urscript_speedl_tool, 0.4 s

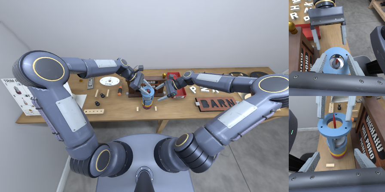R 101 563 394, -76 64 -6, -8 0 100, 92. L 21 505 390, 69 71 -16, -23 0 -97, 56. Base. Head -3 56. Camera 728, 0 83 55, 100 0 0

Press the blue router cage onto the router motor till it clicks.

speedl(in_tool([0.000, 0.000, 0.000, 0.00, 0.00, 0.00]), a=5) # right
rq_move(42) # right
speedl(in_tool([-0.017, 0.000, 0.018, 0.00, 0.00, 0.00]), a=5) # left
rq_move(125) # left
set_base([0.000, 0.000, 0.000])
set_head([0.00, 0.00])
